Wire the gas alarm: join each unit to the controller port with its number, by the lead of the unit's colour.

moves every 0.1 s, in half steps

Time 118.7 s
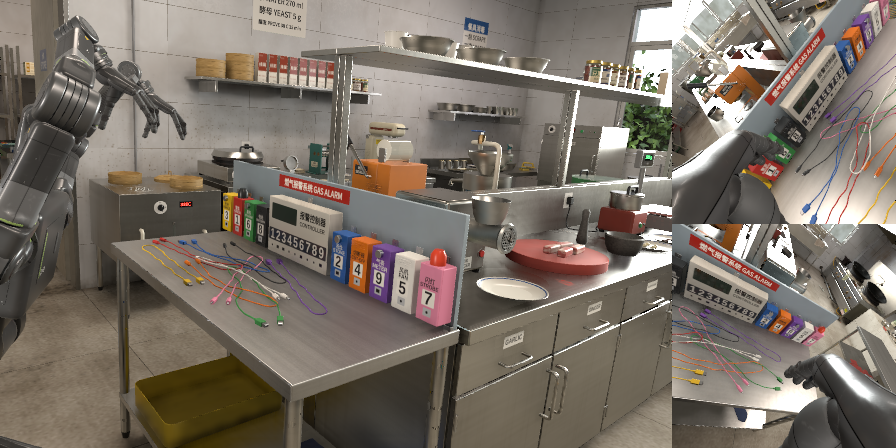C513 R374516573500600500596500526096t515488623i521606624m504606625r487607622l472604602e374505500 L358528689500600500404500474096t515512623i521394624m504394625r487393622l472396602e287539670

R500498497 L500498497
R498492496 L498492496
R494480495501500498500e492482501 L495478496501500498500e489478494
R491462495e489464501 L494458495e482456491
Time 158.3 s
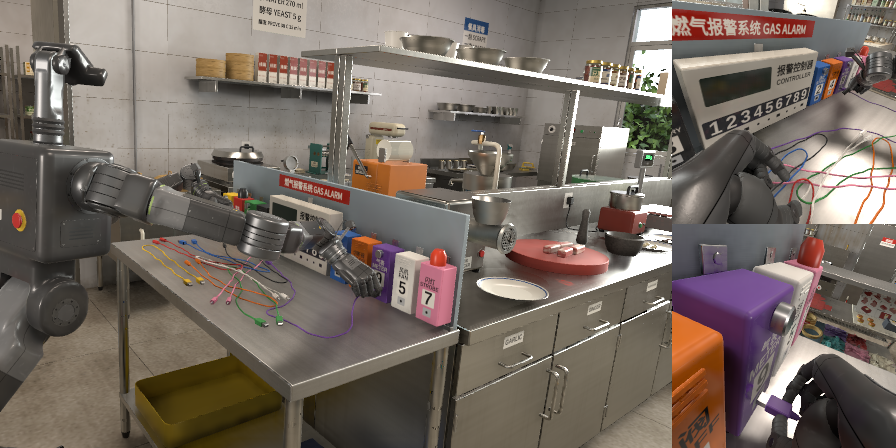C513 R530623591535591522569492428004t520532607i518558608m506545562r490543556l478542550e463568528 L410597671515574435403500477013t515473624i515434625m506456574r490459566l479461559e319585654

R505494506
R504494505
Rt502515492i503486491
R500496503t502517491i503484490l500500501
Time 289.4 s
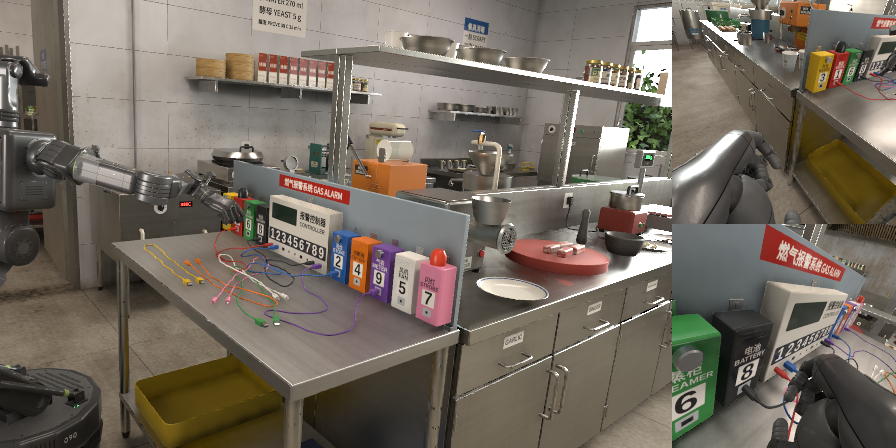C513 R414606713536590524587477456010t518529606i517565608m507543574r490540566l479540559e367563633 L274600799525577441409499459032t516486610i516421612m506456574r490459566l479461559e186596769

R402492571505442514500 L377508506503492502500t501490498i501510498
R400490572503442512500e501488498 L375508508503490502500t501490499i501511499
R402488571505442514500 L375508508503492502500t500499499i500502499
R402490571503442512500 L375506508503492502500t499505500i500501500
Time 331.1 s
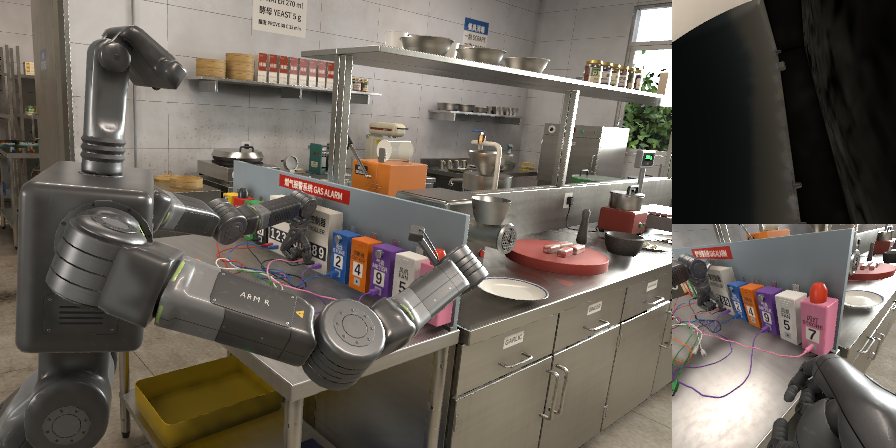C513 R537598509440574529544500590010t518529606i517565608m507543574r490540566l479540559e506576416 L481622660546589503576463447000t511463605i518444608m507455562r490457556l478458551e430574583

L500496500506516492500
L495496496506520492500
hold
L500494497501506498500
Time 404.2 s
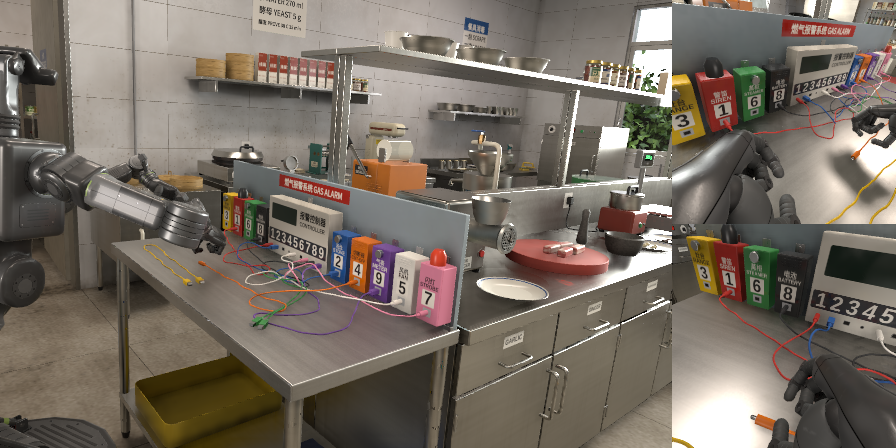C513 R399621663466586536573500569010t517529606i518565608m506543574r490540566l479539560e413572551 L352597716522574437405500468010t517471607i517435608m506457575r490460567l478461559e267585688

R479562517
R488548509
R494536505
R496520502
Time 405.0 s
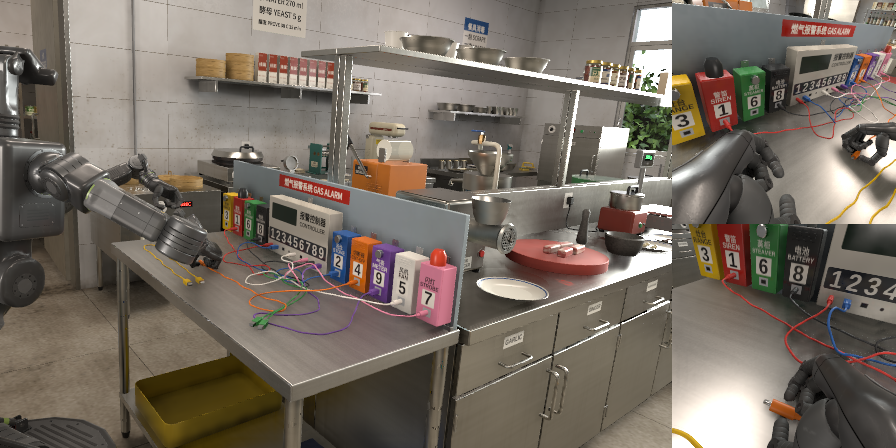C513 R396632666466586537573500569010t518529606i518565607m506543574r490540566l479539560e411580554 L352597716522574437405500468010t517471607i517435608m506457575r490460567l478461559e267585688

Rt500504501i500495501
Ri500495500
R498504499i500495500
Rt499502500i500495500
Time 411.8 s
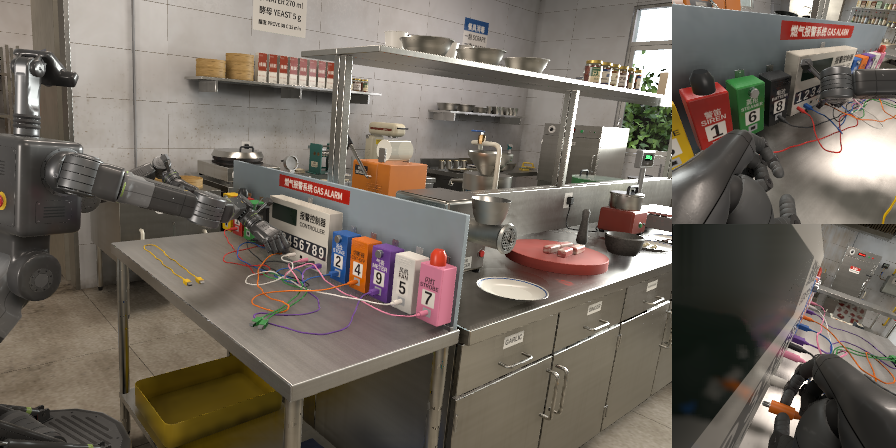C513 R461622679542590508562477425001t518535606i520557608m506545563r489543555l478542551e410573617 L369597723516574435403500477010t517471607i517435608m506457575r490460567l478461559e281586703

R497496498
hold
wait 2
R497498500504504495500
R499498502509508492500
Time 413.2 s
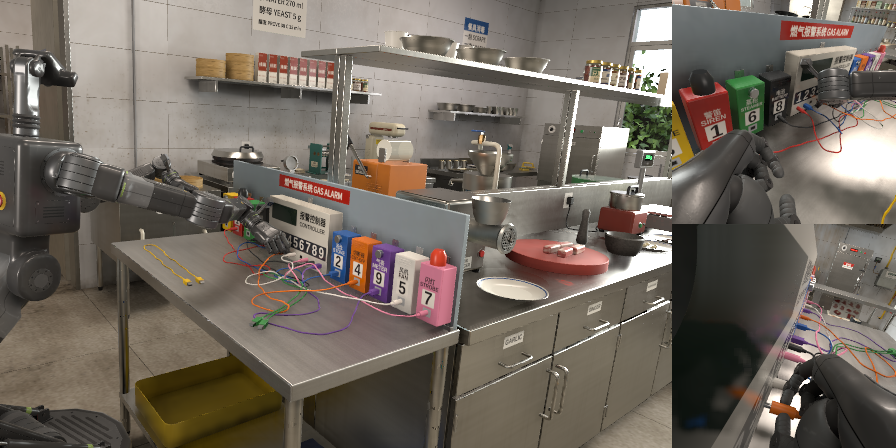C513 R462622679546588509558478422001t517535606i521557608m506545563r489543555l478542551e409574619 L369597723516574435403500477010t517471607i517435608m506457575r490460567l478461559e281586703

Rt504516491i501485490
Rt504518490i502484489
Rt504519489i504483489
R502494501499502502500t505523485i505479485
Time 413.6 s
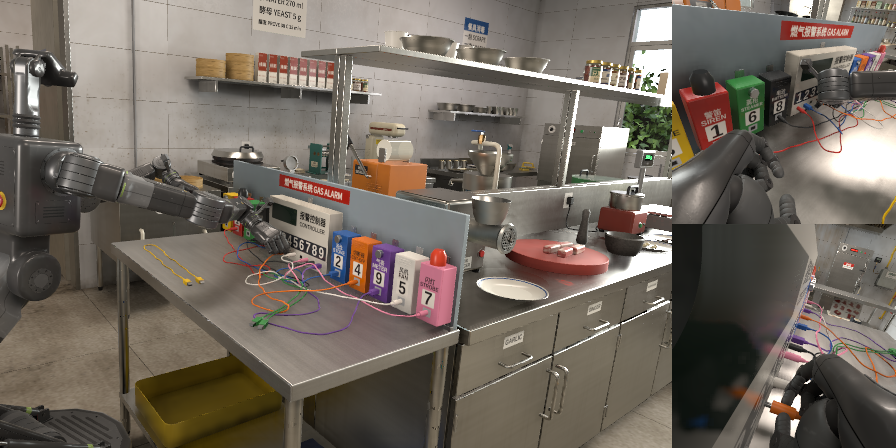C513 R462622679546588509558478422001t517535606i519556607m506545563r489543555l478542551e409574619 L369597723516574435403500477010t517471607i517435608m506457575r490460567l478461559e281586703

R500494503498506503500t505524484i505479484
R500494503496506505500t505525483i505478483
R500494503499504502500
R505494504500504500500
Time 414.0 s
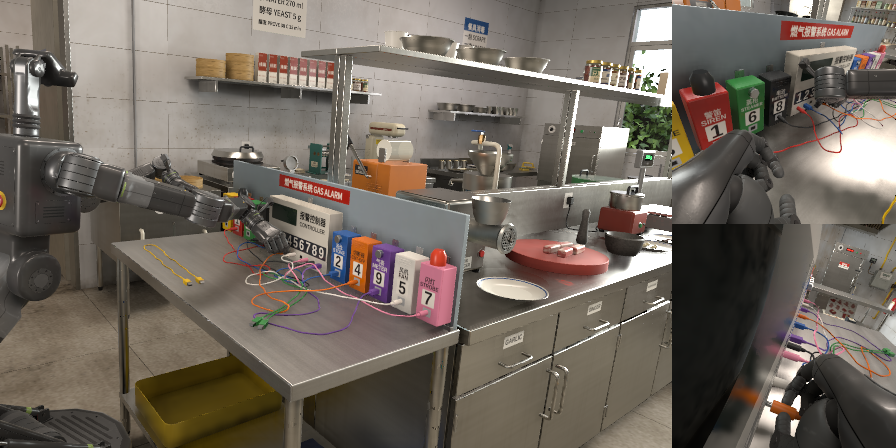C513 R462622680544589506557477421000t517536606i519556607m506545563r489543555l478542551e408574621 L369597723516574435403500477010t517471607i517435608m506457575r490460567l478461559e281586703

R505494506501506498500
R508494509501508498500
R510494510501508498500
R511492511502508497500
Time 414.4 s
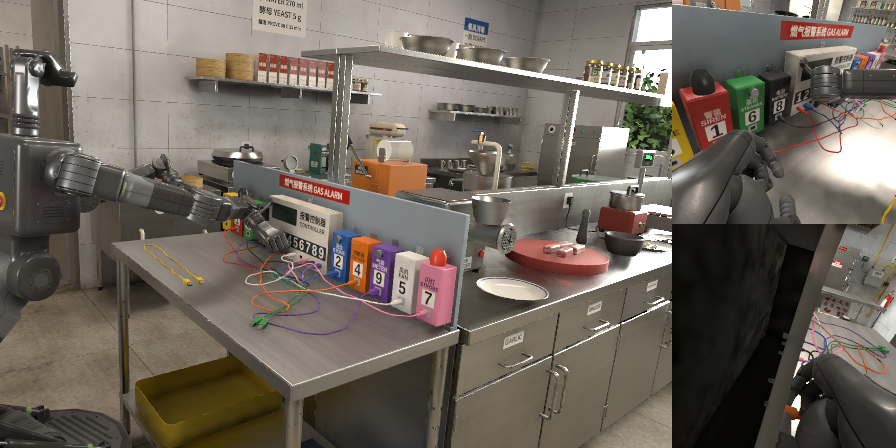C513 R463623680545589505553477419000t517536605i519556607m506545563r489543555l478542551e405574625 L369597723516574435403500477010t517471607i517435608m506457575r490460567l478461559e281586703

R513492513502508497500
R515494514504508498500
R516494515503508500500t506524484i506477483
R510494513501506498500
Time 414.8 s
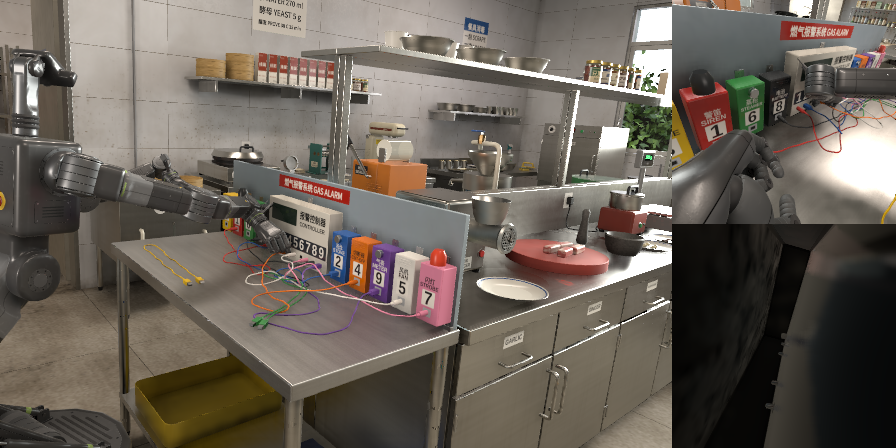C513 R464622681546589503548478415000t514536605i519557608m506545563r489543555l478542551e402573630 L369597723516574435403501477010t517471607i517435608m506457575r490460567l478461559e281585703

R511494511501504498500
R505496506500494500500
R500496500500482503500
R496496495498478503500
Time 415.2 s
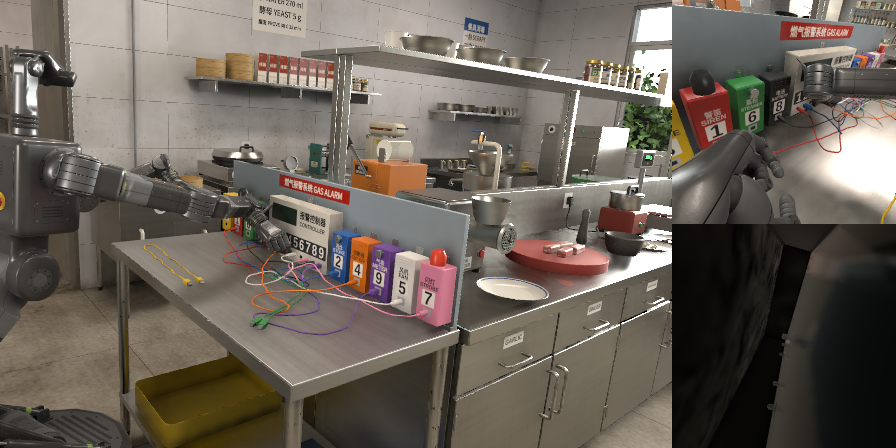C513 R465622682546589504550477416000t513537605i518557608m506545563r489543555l478542551e403573629 L369597723516574435403501477010t517471607i517435608m506457575r490460567l478461559e281585703

hold
R497496498499494502500
hold
hold
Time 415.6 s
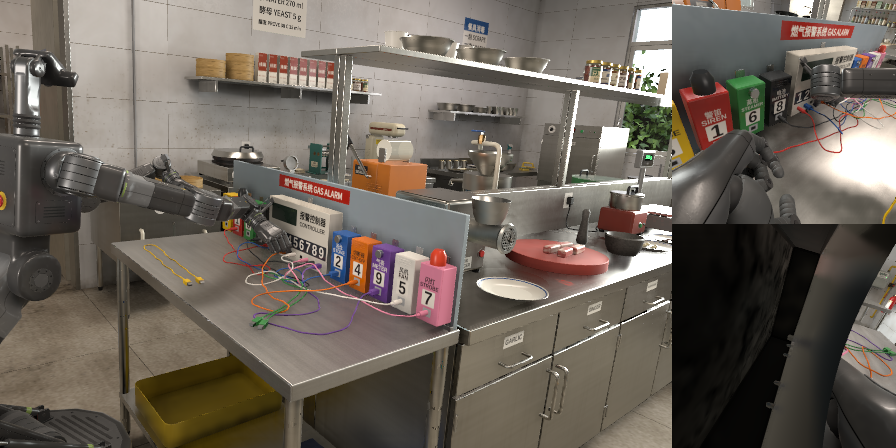C513 R464622681545589506555477420000t515536605i519557608m506545563r489543555l478542551e406573624 L369597723516574435403500476010t517471607i517435608m506457575r490460567l478461559e281586703

R497496500t504519488i504481487
Rt501507497i501493497
Rt500499500i500500501
R497498500t500499500i500501500
Rt500498499i500501499
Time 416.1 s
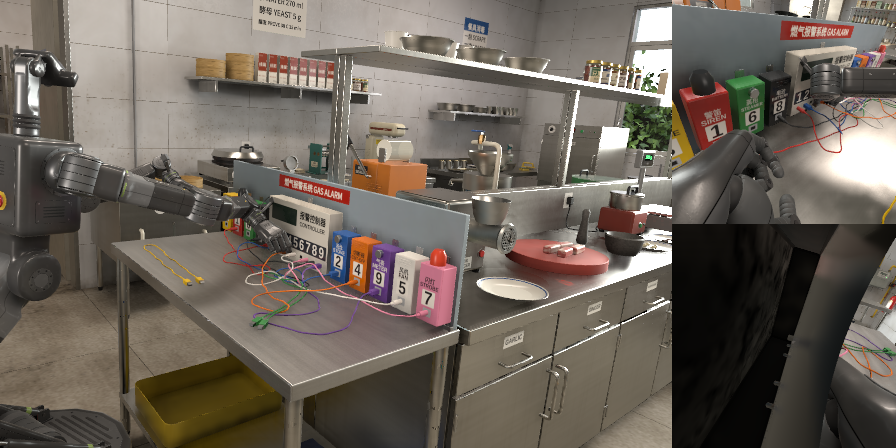C513 R464622681545589506555478420002t514534606i518559609m506545563r489543555l478542551e406573624 L369597723516574435403500477010t517471607i517435608m506457575r490460567l478461559e281586703

R496496499t501498499i500501499
R490480497t501494500i499506499m500500502r500499501l500499501e507486498
R482460494t502495501i499507500m500499506r500499502
R466438482t502498501m500498507r500500505l501498505
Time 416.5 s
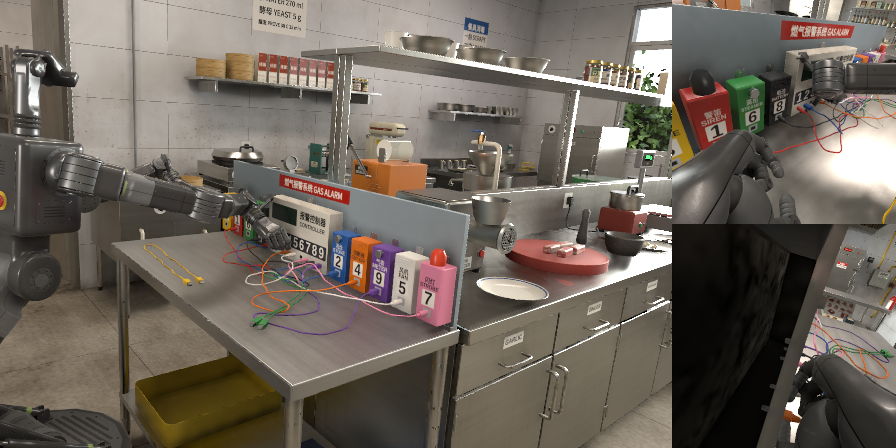C513 R462618681545589506556478420011t516529606i517565608m506544567r490542557l478541552e407571623 L369597723516574435403500477010t517471607i517435608m506457575r490460567l478461559e281586703

R453430466i500501500m500499507r500499504l501499504
R450434464i500499500m500500505r500498506e531474456
R459448468t501500500r500499504l501499503e528452471
R476472482m500500502r500499504e517454488
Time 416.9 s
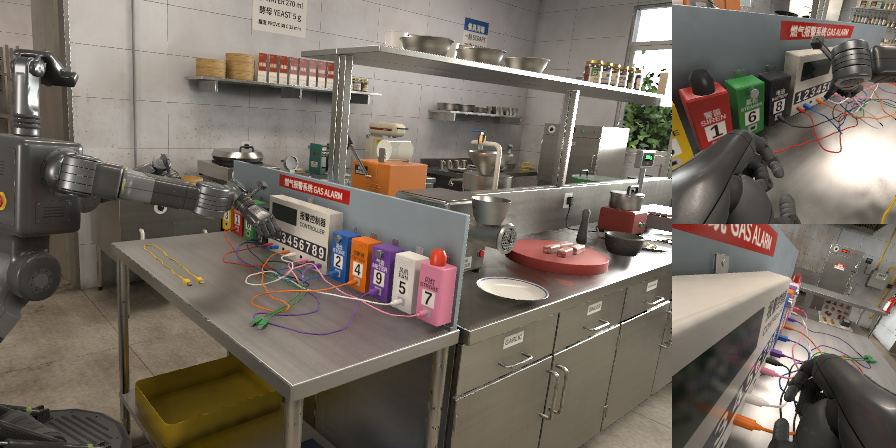C513 R455608676545589507556478420010t517529606i517565608m506543573r490540563l478539556e413566615 L369597723516574435403500477010t517471607i517435608m506457575r490460567l478461559e281586703

R490486490l501499502
Rr500500502l500500502
hold
hold
hold
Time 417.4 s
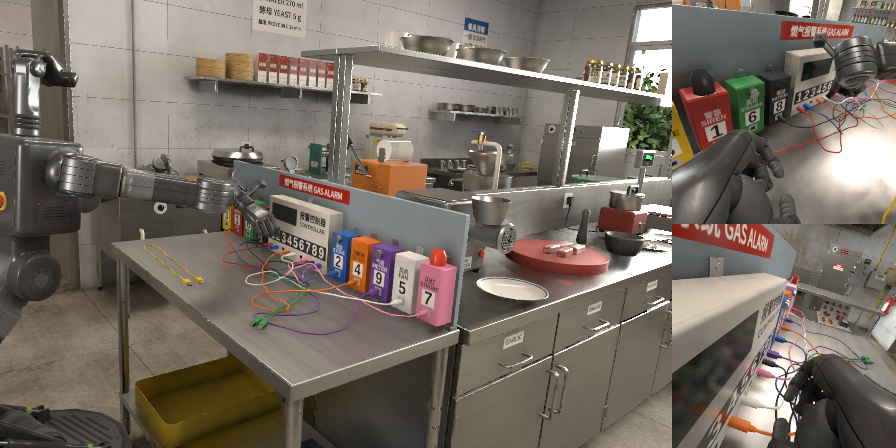C513 R454607674545589506556478420009t517529606i517565608m506543574r490540566l478539559e414563614 L369597723516574435403500477010t517471607i517435608m506457575r490460567l478461559e281586703

hold
Lt501503504i500496506m500500504
Lt501513514i498484515m499495522
Lt502529517i502470516m498473542
Lt498534511i505467508m499449543
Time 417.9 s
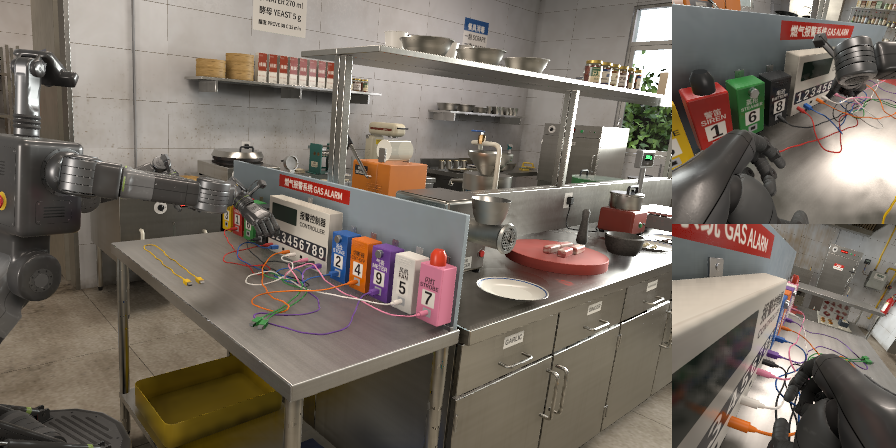C513 R454607674545589506556478420009t517529606i517565608m506543574r490540566l478539559e414563614 L369597723516574435403500477052t519493624i518409625m505441611r490460567l478461559e281586703

Lt498526503i506479501m500446525
Lt497513498i505491498m502467505
Lm502484499
hold
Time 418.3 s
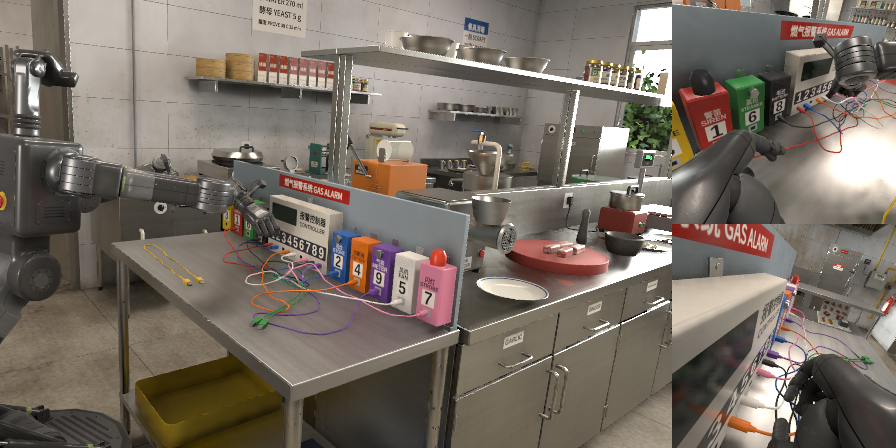C513 R454607674545589506556478420009t517529606i517565608m506543574r490540566l478539559e414563614 L369597723516574435403500477096t516512623i523398625m506395625r490460567l478461559e281586703

hold
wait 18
R482496507502488501500t500497500i500502500 L475500503504500501500t499489502i500503500m500507501
R466494514502474504500 L450502509509498502500t499483502i500509500m500512501
R445490526504456508500 L417504519513496503500t500484501m500512500
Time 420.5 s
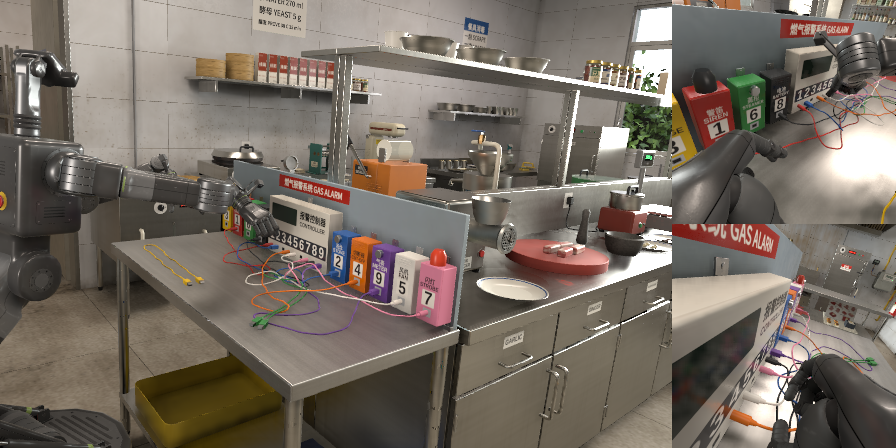C513 R452607675544590508559478422012t517528606i517566608m506543574r490540566l478539559e415563613 L367597724516576436403500477091t515506624i523402627m506398626r490460567l478461559e278588703

R433488532505444509500 L398504525516496502500t500489500i500505499m500511500
R426488537507438510500e516490459 L385508528518496503500t500490500i500507499m500511500
R425490538507436510500e514488463 L382508528519496505500t500487500i500509500m500512500
R425490538506434512500e512488469 L382508528519496505500t500488500i500509500m500512500
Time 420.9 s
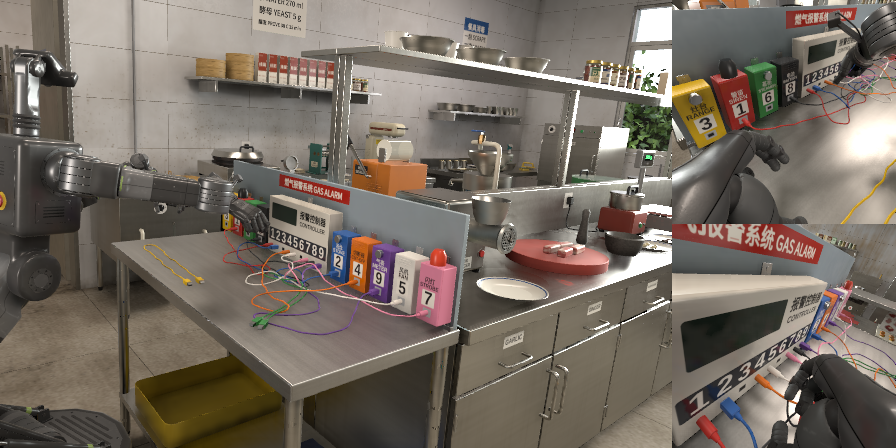C513 R440605682532591525584485447013t517527606i517567608m506543574r490540566l478539559e418561606 L348599729516582445404501474061t515489625i523412626m506413626r490460567l478461559e262594705

R425490538506434512500e511492466 L382508528519496505500t500490500i500511500m500512500
R427490540506434512500e510494467 L381510527518496506500t500491500i500511500m500513500
R425488541509434512500e509496469 L380508529518496506500t500498500i500512500m500506500
R425490541509434512500e507496475 L382510528519496505500t500497500i500506500m500506500
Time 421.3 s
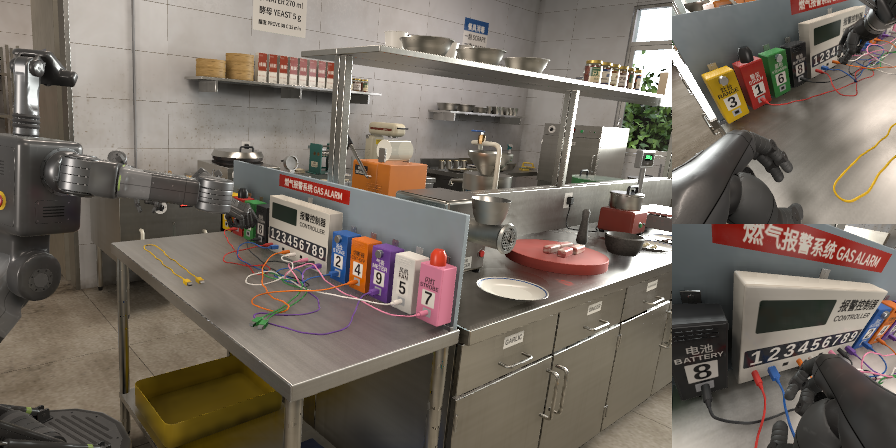C513 R423604691508592539600494492013t517527606i517567608m506543574r490540566l478539559e420560600 L323601735515590458405502470032t515476625i523428626m506430626r490460567l478461559e244597704

R427490540509436512500e507498475 L382510528519496505500t500500499i500502499m500501499
R428490541506436512500e504496485 L385510528519496505500t501487497i500506498m500507498r500500498l500500499
R430490542506436512500 L384508527520496507500t500498500i500503500m500501500r500500499l501500500
R429490544507434513500 L386510526518496506500t501488497i500506499m500506498r500500499l501500500
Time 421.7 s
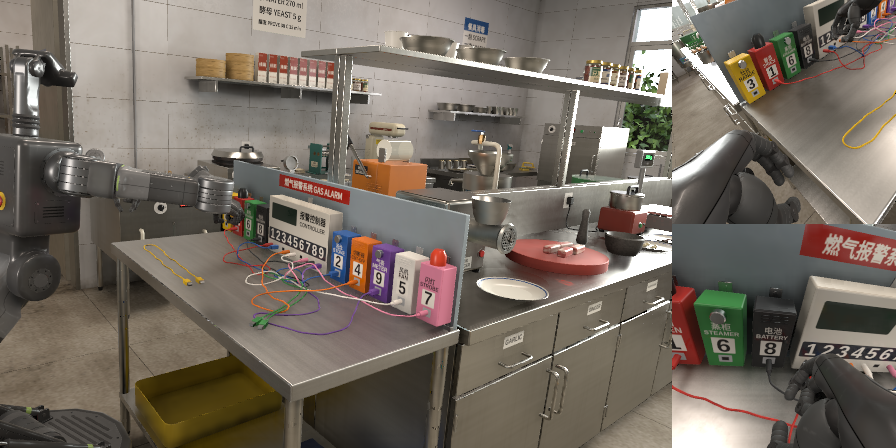C513 R410602698487590542596500529013t517527606i517567608m506543574r490540566l478539559e421559596 L304603741513594469405503468021t515469623i523433625m506435624r490460566l478461559e226598701

R429490544509434512500 L392508525519496505500t499504501i500499501m500498501r500500501l500500501
R429492544509434512500 L410508522515496504500
R427492545507434510500 L433504514512498504500
R429492546507436513500e492496534 L464502508
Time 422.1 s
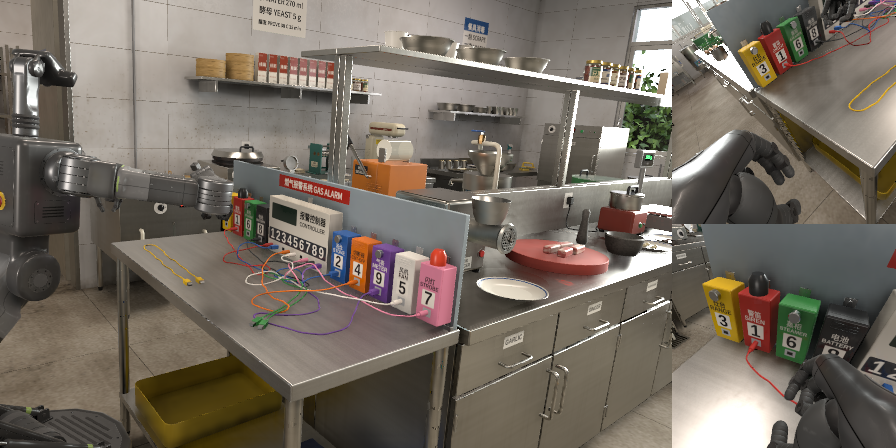C513 R394601708461586533571505570013t517527606i517567608m506543574r490540566l478539559e420560598 L283605746511598481406504466024t515472624i523433626m506433625r490460566l478461560e213597697

R429492546507436513500
R429490546507436513500
R426492547507434510500
R423490547507434510500
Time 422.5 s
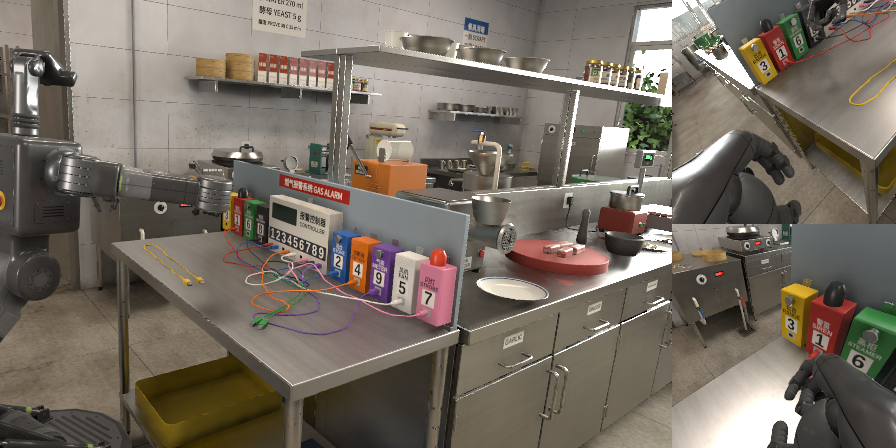C513 R380599716443581516535506593013t517527606i517567608m506543574r490540566l478539559e417561608 L282606747510598481406503466025t515473624i523433626m506433625r490460566l478461560e212596696

R423492547507434510500
R425492545507436510500
R429492544507438510500
R439492534507448510500
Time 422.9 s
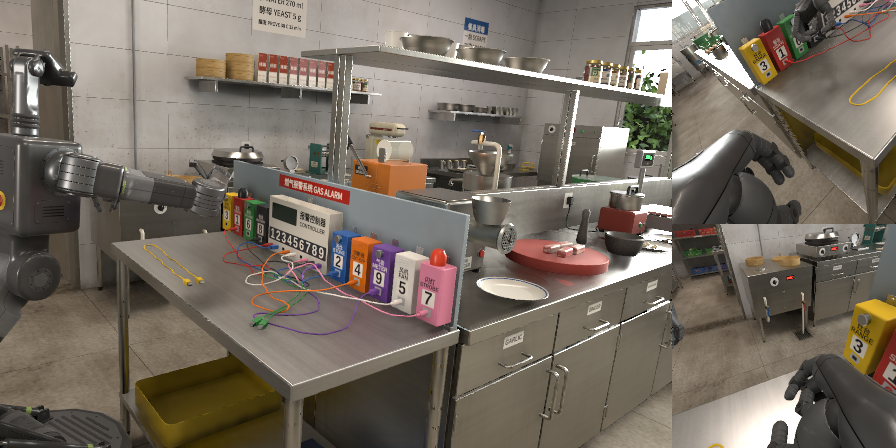C513 R367598724436577497499504600013t517527606i517567608m506543574r490540566l478539559e407567626 L282606747510598481406503466025t515473624i523433626m506433625r490460566l478461560e212596696

R453492525505462506500
R476496512503480502500
R493496502502492501500 L501496496
R502498497
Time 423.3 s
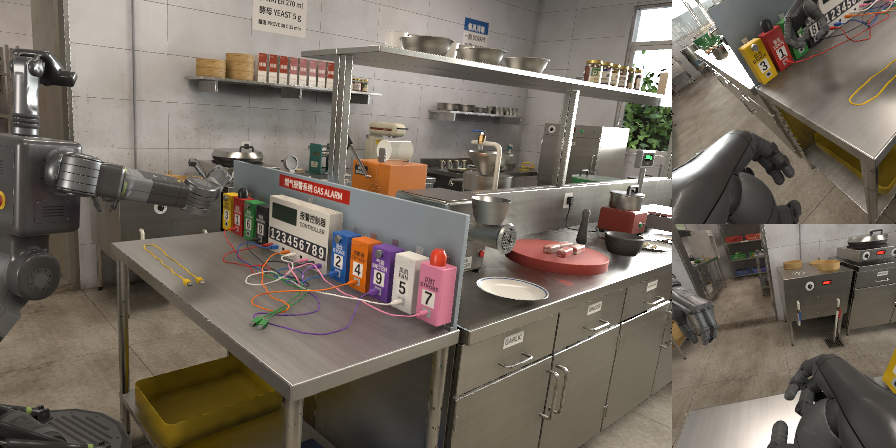C513 R359597728435574484476500597013t517527606i517567608m506543574r490540566l478539559e399568635 L282606747510598481406503466025t515473624i523433626m506433625r490460566l478461560e212596696

hold
hold
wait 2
R504498495 L502498497
hold
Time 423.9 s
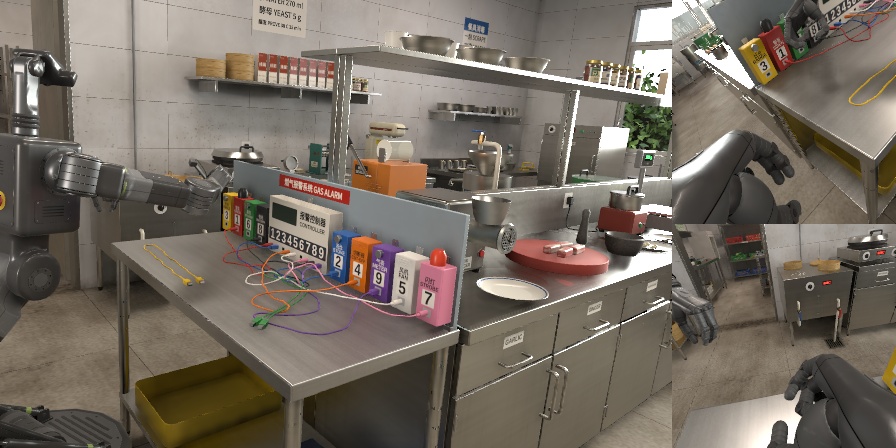C513 R359597728435574484476500597013t517527606i517567608m506543574r490540566l478539559e399568635 L282606747510598481406503466025t515473624i523433626m506433625r490460566l478461560e212596696

hold
hold
B500499499
B497493495
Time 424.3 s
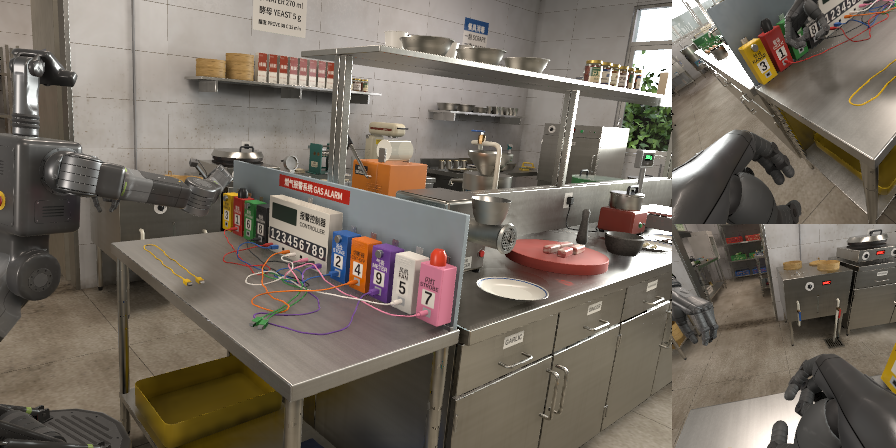C513 R360597728435574484476500597013t517527606i517567608m506543574r490540566l478539559e399568634 L282606747510598481406503466025t515473624i523433626m506433625r490460566l478461560e212596696

B491482487
B485469476
B479458467
L506492489 B474450461
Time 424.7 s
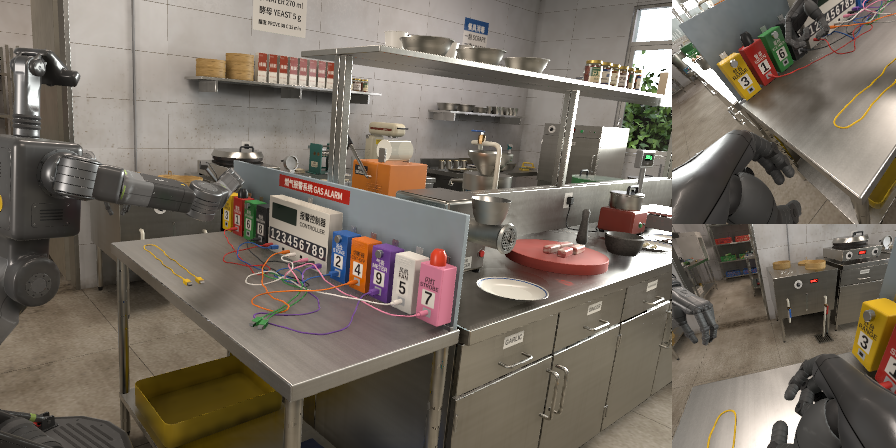C513 R377597709434574489484500599013t517527606i517567608m506543574r490540566l478539559e408568617 L301606734509598481404503473025t514473624i523433626m506433625r490460566l478461560e225596690

B471444457
B470442455
B471444456
B474450461
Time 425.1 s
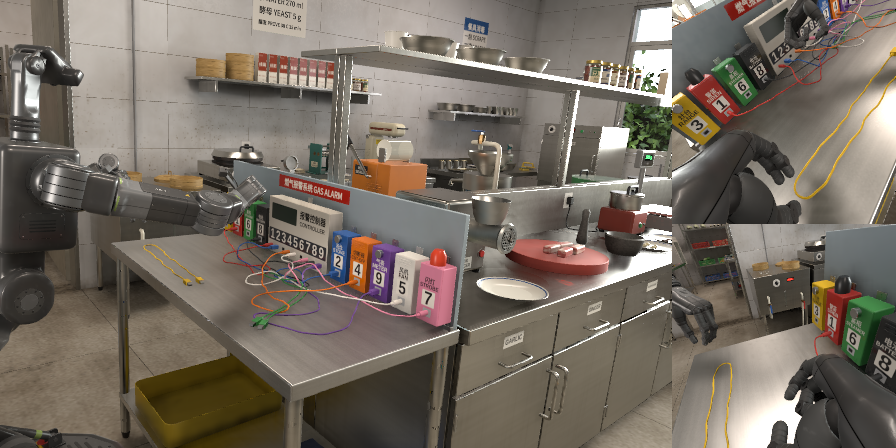C513 R403597674433574497496500600013t517527606i517567608m506543574r490540566l478539559e422568580 L330605708506598480401503485025t514473624i523433626m506433625r490460566l478461560e249596675

B478456465
B483467474
B489479483
R495500504 B496491493
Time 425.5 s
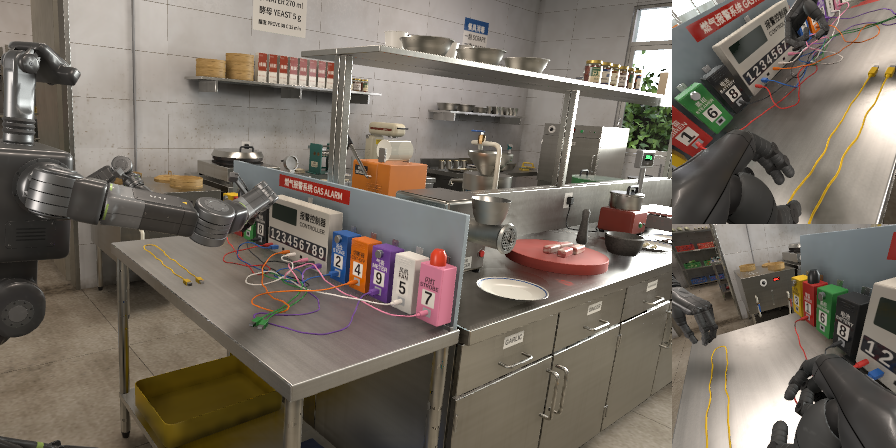C513 R415597654433574502503500600013t517527606i517567608m506543574r490540566l478539559e428568556 L345605693505598480400503492025t514473624i523433626m506433625r490460566l478461560e264596664

B499491493
B497481487
B493465477
L509488482503500500500 B491452469
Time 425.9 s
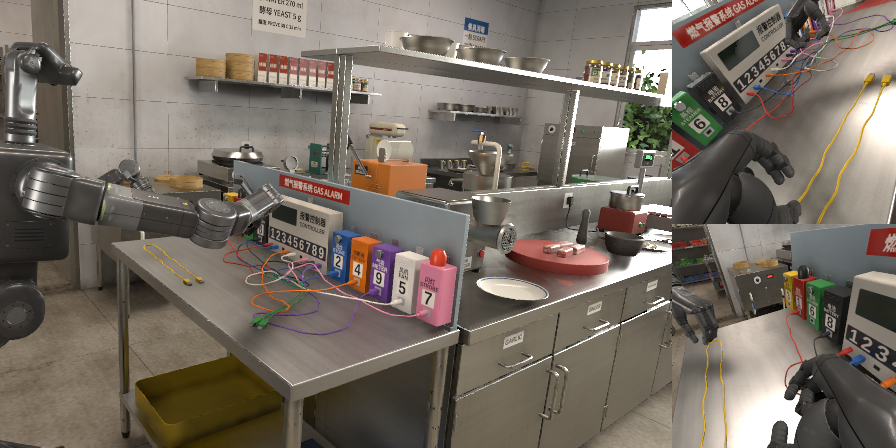C513 R423598643433575504507501600013t517527606i517567608m506543574r490540566l478539559e432568545 L356606685504598478400504496025t514473624i523433626m506433625r490460566l478461560e272596659

B489443462
B487438459
B486436458
B487439460
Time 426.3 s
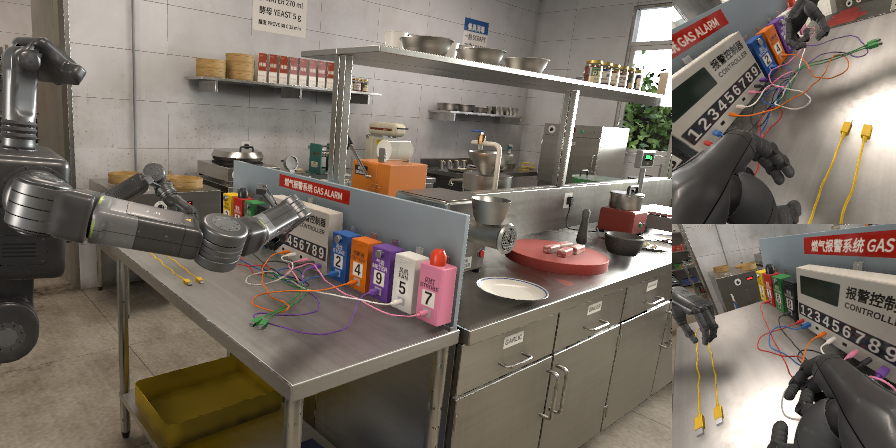C513 R447597606434574513519500598013t517527606i517567608m506543574r490540566l478539559e443568509 L385606655502598479400504508025t514473624i523433626m506433625r490460566l478461560e297597641

B488445462
B490452467
B493464475
B496477485
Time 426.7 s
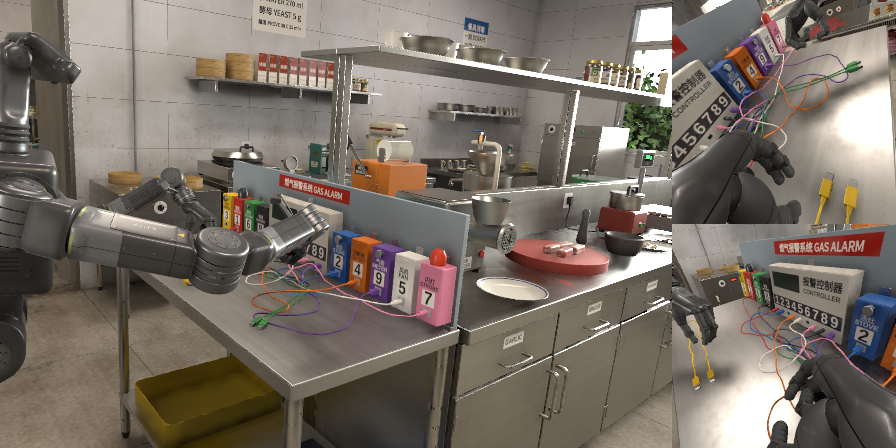C513 R461597579435574518527500596013t517527606i517567608m506543574r490540566l478539559e449568479 L402605634500598479401504516025t514473624i523433626m506433625r490460566l478461560e316597625

B499490493
B501491494
B502481487
B502465477
